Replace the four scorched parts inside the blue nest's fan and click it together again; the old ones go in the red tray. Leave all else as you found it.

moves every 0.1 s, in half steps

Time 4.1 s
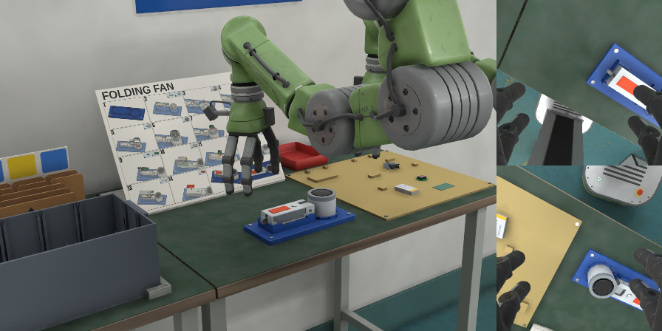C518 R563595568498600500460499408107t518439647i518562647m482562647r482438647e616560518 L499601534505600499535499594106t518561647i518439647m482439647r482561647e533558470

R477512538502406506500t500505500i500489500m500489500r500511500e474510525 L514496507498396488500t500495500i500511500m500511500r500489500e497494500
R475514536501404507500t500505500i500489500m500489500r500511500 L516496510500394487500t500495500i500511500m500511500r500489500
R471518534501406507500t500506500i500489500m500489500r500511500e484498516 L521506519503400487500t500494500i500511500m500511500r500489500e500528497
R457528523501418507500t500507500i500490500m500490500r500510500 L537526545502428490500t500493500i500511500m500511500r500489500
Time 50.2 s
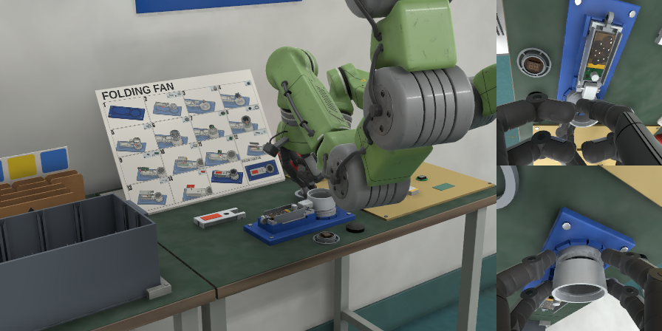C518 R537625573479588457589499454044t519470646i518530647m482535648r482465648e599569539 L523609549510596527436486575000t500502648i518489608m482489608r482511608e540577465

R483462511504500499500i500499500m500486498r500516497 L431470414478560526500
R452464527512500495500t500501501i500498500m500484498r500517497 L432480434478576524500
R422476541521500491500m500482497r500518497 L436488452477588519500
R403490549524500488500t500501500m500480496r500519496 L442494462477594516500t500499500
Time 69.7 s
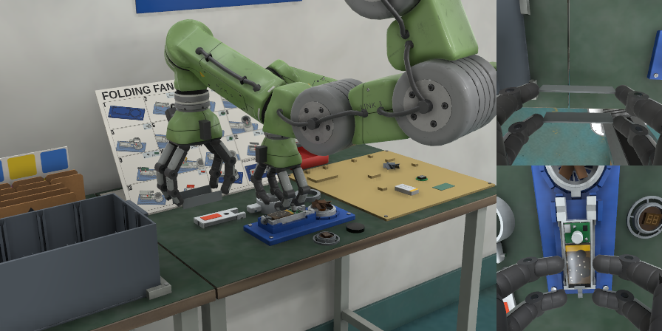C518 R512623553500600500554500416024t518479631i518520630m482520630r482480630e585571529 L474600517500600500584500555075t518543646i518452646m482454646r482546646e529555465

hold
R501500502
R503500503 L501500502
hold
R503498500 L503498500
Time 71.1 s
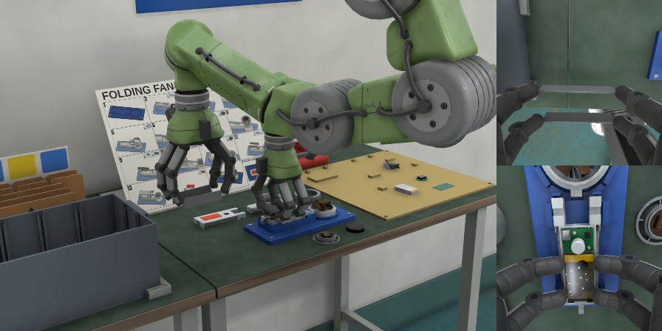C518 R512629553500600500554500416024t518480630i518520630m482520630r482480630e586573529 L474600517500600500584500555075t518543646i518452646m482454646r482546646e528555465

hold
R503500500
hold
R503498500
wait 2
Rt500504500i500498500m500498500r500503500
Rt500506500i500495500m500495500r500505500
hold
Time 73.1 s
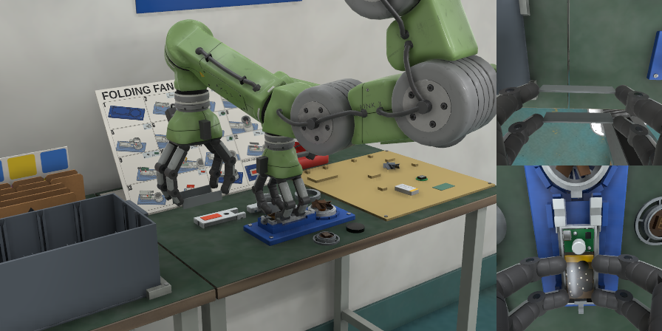C518 R513629553500600500554500416022t518482630i518519630m482519630r482482630e586573529 L474600517500600500584500555075t518543646i518452646m482454646r482546646e528555466

R503508497498500504500
R504508499495500507500
R506506501492500509500
R506506501490500513500
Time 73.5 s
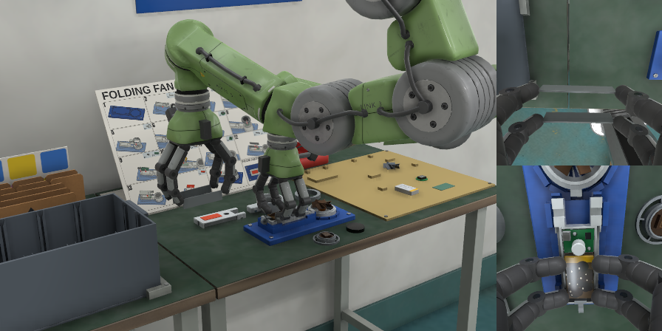C518 R512629553496600497554500416022t518481630i518519629m482519630r482482630e588574529 L474600517500600500584500555075t518543646i518452646m482454646r482546646e528555466

R507504502490500516500
R507502502490500516500
R507504502489500515500t500508498m500487494r500513493
R506504501489500515500
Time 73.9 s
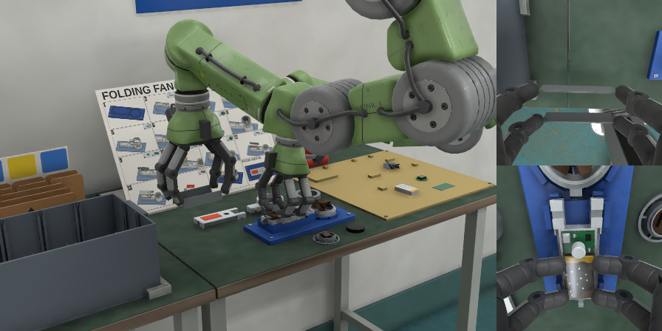C518 R513628553485598491554500416022t518481629i518519629m482519630r482482631e592576529 L474600517500600500584500555075t518543646i518452646m482454646r482546646e528555466

hold
R504506499
R504506499498500501500
hold
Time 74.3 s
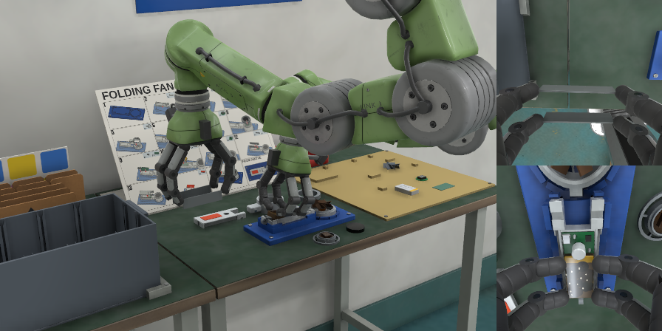C518 R513628554482598488554500416022t518481630i518519629m482519631r482482631e594576529 L474600517500600500584500555075t518543646i518452646m482454646r482546646e528555466

hold
R504504499498500504500
R504500499497500505500t500506499i500490497m500489495r500511494
R503496500
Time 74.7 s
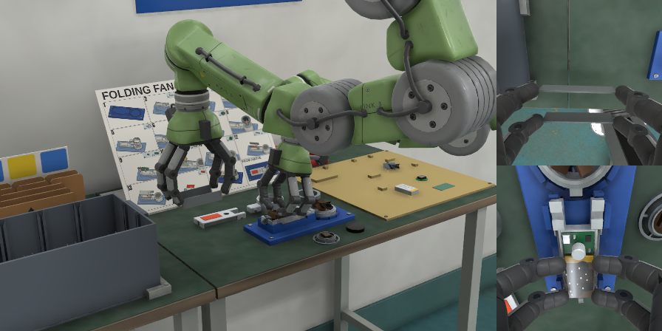C518 R513628554480597487554500416022t518481630i518519630m482519631r482482631e595577529 L474600517500600500584500555075t518543646i518452646m482454646r482546646e528555466

R503490500i500491497m500490495r500510494
R502484499498500501500t500505498i500492497r500510495
R502478499m500491496r500509495
R502484499
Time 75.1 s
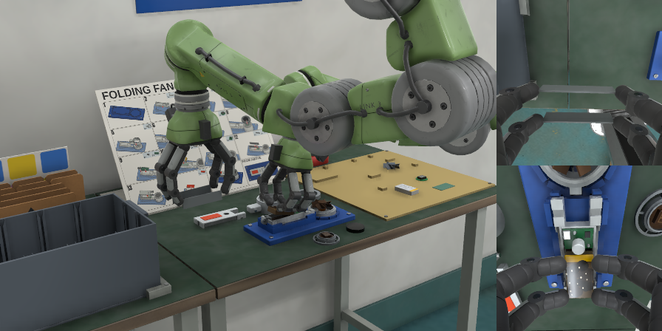C518 R513625554479597486554500416021t518482631i518519631m482519631r482482631e595576529 L474600517501600500584500555075t518543646i518452646m482454646r482546646e528555466

hold
hold
Rt500504498i500493497
R502496499m500492496
R502478499
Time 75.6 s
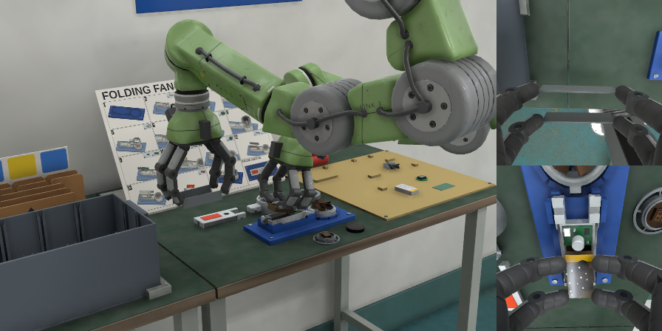C518 R513624553479597486554500416021t518482631i518519631m482519631r482482631e595576529 L474600517501600500584500555075t518543646i518452646m482454646r482546646e528555466

R505462506503496500500
R521458535509482498500
R541466565516464494500
R556476586522452492500
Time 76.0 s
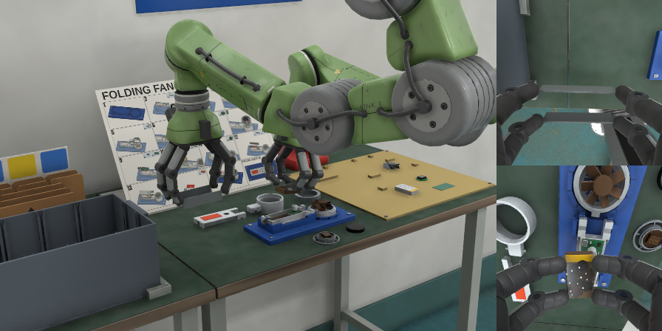C518 R517617560482598490564504424021t518482631i518519631m482519631r482482631e595573531 L474600517501600500584500555075t518543646i518452646m482454646r482546646e528555466

R562484597524446491500
R565488602525444489500
R566488604526442491500
R566488601526442491500
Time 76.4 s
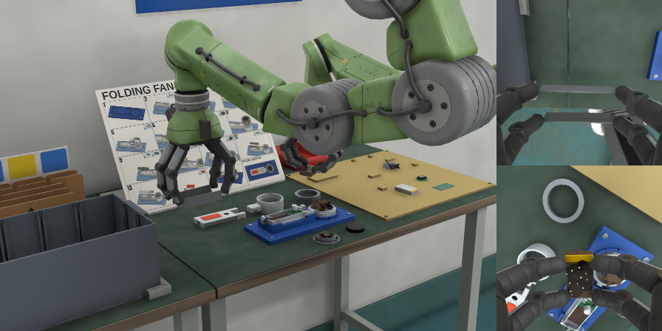C518 R530614581489599501589510456021t518482631i518519631m482519631r482482631e596569534 L474600517501600500584500555075t518543646i518452646m482454646r482546646e528555465

R567488603528444490500
R566490601528444490500
R566490601526442491500
R565488602526442491500
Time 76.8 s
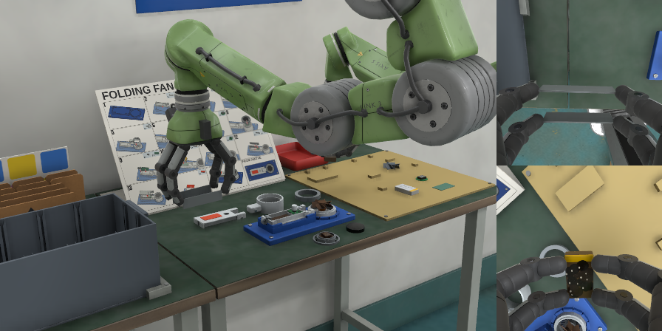C518 R545611606492598517600508503021t518482631i518519631m482519631r482482631e599567537 L474600517500600500584500555075t518543646i518452646m482454646r482546646e528555465

R562490605526446491500
R540496607528454493500
R514502611526464497500
R480510610521480501500
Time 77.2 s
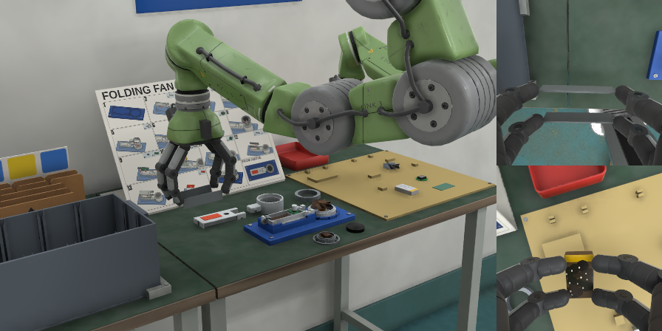C518 R551611629489595530594501533021t518482631i518519631m482519631r482482630e599566544 L474600517500600500584500555075t518543646i518452646m482454646r482546646e528555465

R455516608518492503500
R441518604518500506500
R438518601518500509500
R440516594516500507500
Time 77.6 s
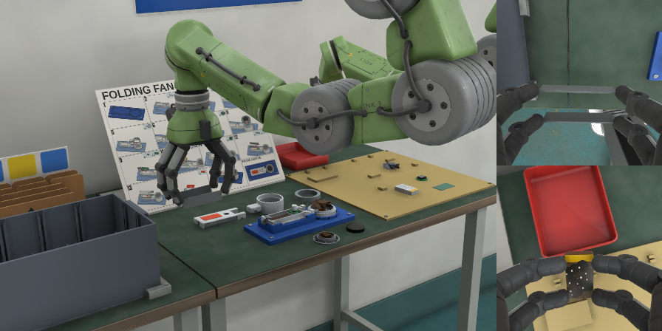C518 R540616651485591540594500535021t518482631i518519631m482519631r482482630e591564558 L474600517500600500584500555075t518543646i518452646m482454646r482546646e528555465

R447512583515500506500
R460508565512500505500
R472506541509500505500
R485502520
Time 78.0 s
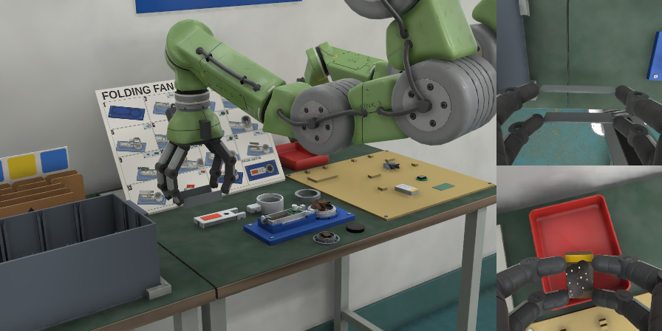C518 R532618664484587546594499534021t518482631i518519631m482519631r482482630e584559569 L474600517500600500584500555075t518543646i518452646m482454646r482546646e529555465

hold
hold
hold
R500498497501500502500
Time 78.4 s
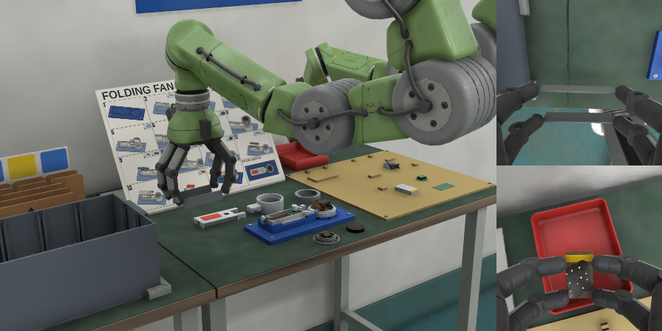C518 R532618664483587547594500534021t518482631i518519631m482519631r482482630e584558569 L474600517500600500584500555075t518543646i518452646m482454646r482546646e529555465

hold
R498506501
R494520508
R492536512
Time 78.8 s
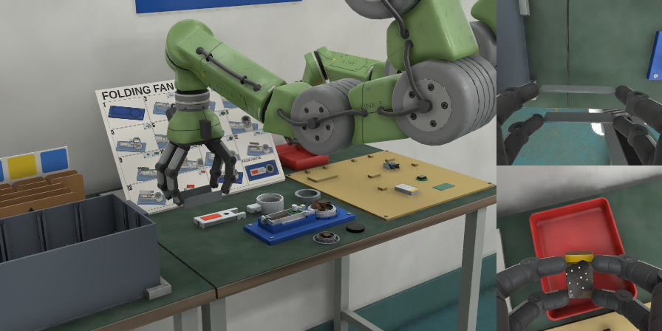C518 R531621665483587547594500534021t518482631i518519631m482519631r482482630e583558570 L474600517500600500584500555075t518543646i518452646m482454646r482546646e528555465

R492546509
R498548504
R500542500
R500528497
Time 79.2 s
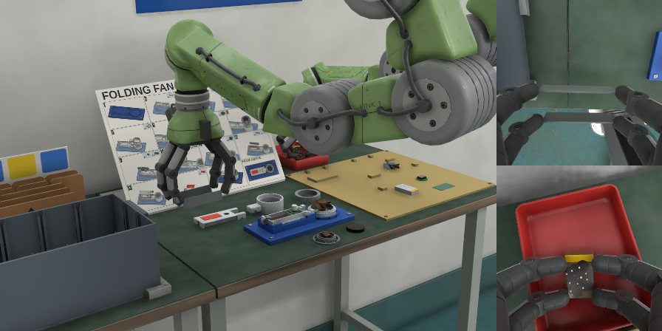C518 R530630667483587547594500534021t518482631i518519631m482519631r482482630e581557573 L474600517500600500584500555075t518543646i518452646m482454646r482546646e529555465

R502512496
hold
hold
R499502496
hold
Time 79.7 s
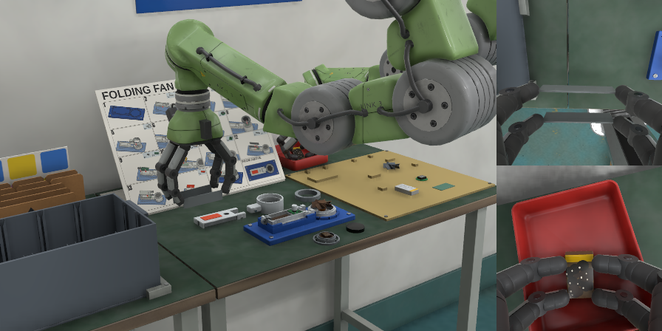C518 R530631667482587547594501535021t518482631i518519631m482520631r482482630e581557574 L474600517500600500584500555075t518543646i518452646m482454646r482546646e528555465

hold
R500498497500500500500
hold
hold
hold
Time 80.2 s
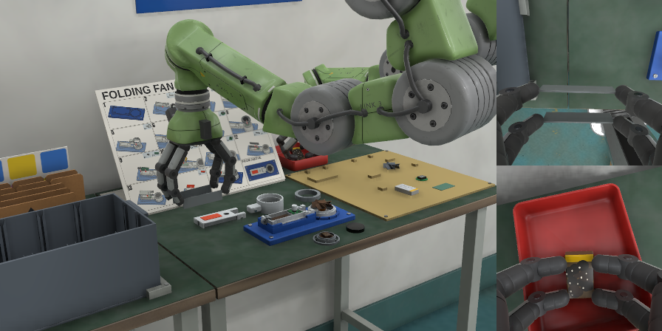C518 R530631667482587546594501535021t518482631i518519631m482519631r482482630e581557574 L474600517500600500584500555075t518543646i518452646m482454646r482546646e528555465

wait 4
Rt500503498i500494497m500494497r500506497
Rt500501499i500498499m500498499r500502499
Rt500499500i500501500m500501500r500499500
Rt500498500i500502500m500502500r500498500
Rt500497500i500503500m500503500r500497500
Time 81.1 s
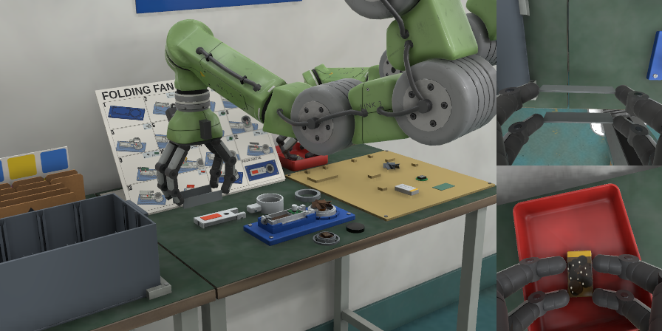C518 R530631667482587546594501535024t518480631i518520631m482521631r482482630e581557574 L474600517500600500584500555075t518543646i518452646m482454646r482546646e529555465

Rt500497500i500503500m500503500r500496500
Rt500496500i500504500m500503500r500495500
Rr500495500
Rr500495500
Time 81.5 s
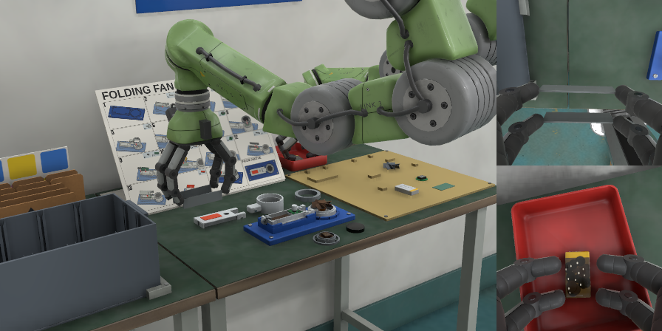C518 R530631667482587546594501535032t518476631i518524631m482524631r482477630e581557574 L474600517500600500584500555075t518543646i518452646m482454646r482546646e529555465

hold
Rr500497501
hold
Rr500499501
hold
Rr500501500
Rr500502500
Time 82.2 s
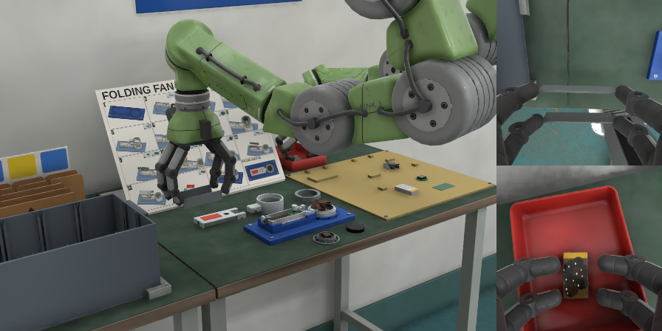C518 R530631667482587547594501535033t518476631i518525631m482524631r482474631e581557574 L474600517500600500584500555075t518543646i518452646m482454646r482546646e529555465

hold
R502496496
hold
R500496497502502499500i500499500
R500498497
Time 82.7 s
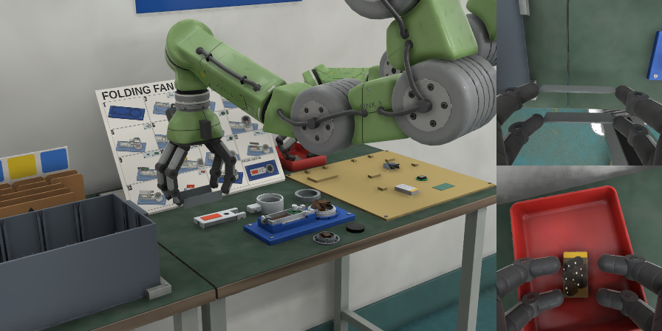C518 R530631667483587547594500534033t518476631i518525631m482524631r482476631e581557573 L474600517500600500584500555075t518543646i518452646m482454646r482546646e529555465

hold
Ri500501500r500499500
R503486495t501498500i500503500m500503500r500497500
R507468489
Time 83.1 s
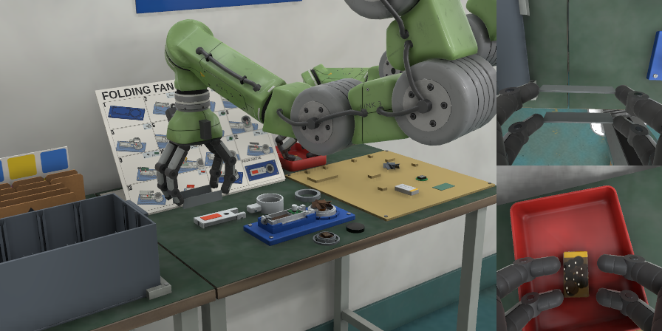C518 R530630666483587547594500534033t518476631i518525631m482524631r482476631e581558573 L474600517500600500584500555075t518543646i518452646m482454646r482546646e529555465

R515446474497498500500m500502500
R527430454496500498500
R542432431492500496500
R554450408488500495500
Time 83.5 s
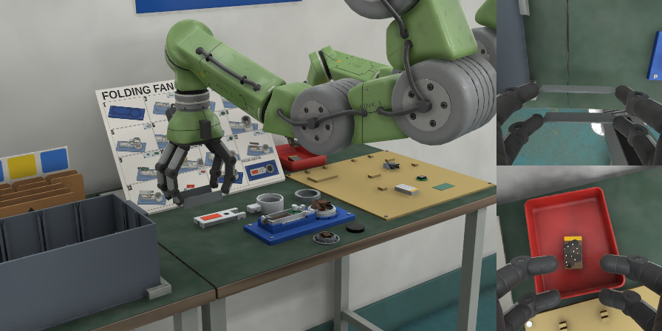C518 R535618658484588545594500534037t519474631i518527631m482526631r482474631e587562564 L474600517501600500584500555075t518543646i518452646m482454646r482546646e529555465

R562464396485500494500
R562470393482500494500
R559472393481500493500
R552476391481502493500
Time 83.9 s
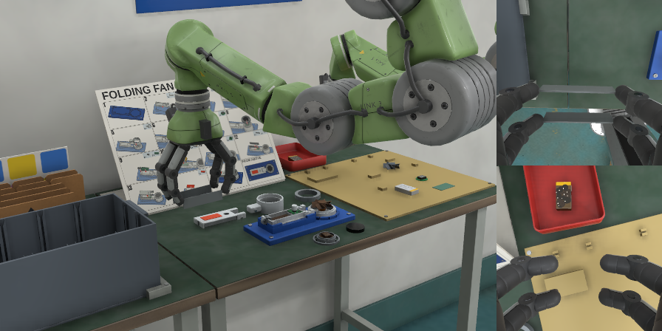C518 R548611636487593535594500534037t519474631i518527631m482526631r482473631e596566549 L474600517501600500584500555075t518543646i518452646m482454646r482546646e528555465

R526484385479520497500
R488494382478546502500
R458504384478564505500
R445508387478568505500
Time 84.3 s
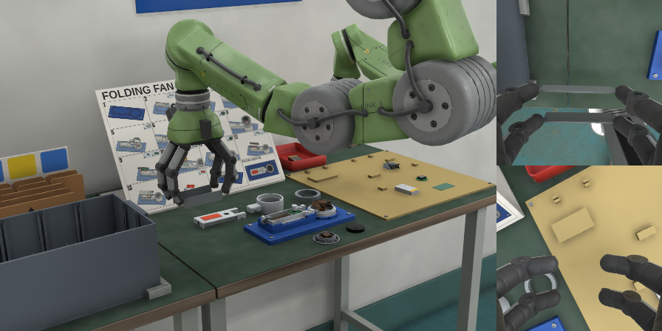C518 R547609612493597525600505508037t519474631i518527631m482526631r482473631e599567539 L474600517500600500584500555075t518543646i518452646m482454646r482546646e528555466

R442510387478568505500
R439512387478570505500
R441512388478570505500
R442510387480568507500
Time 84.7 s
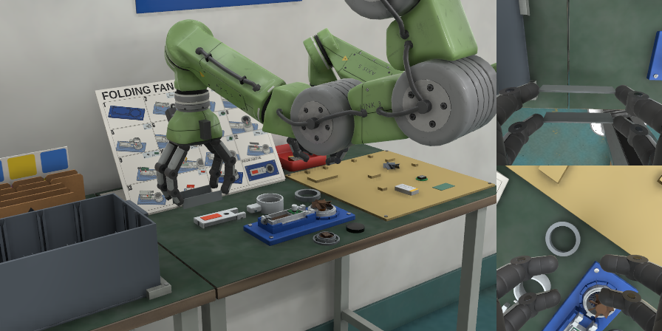C518 R535612588499599512591506458037t519474631i518527631m482526631r482473631e595568535 L474600517500600500584500555075t518543646i518452646m482454646r482546646e528555466

R442510387480568507500
R441512388478568508500
R443524397482558507500
R448542410487540506500
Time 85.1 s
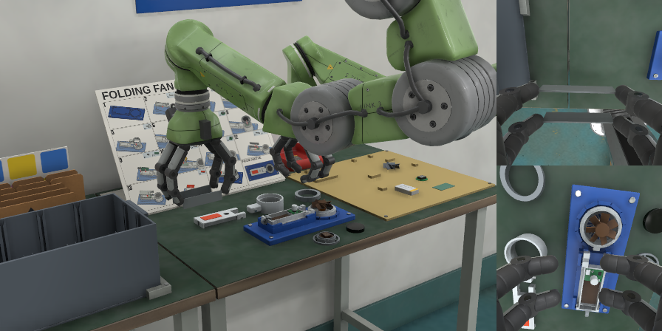C518 R523615566497600501562502422037t519474631i518527631m482526631r482473631e591571532 L474600517500600500584500555075t518543646i518452646m482454646r482546646e528555465

R459548432491524502500
R471542456
R484528477
R495512491500500503500
